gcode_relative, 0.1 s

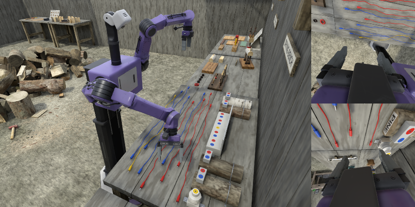R 563 -297 150, 21 -45 -87, 94 34 5, 94. L 331 490 470, 0 0 -100, 0 -100 0, 94. Base. Camera 822 -893 883, -41 74 -53, 88 47 -2

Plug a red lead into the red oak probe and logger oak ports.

T1 G91 G1 X1.5 Y-15.4 Z6.0 A-4.1 B-1.2 C0.0 S94.0
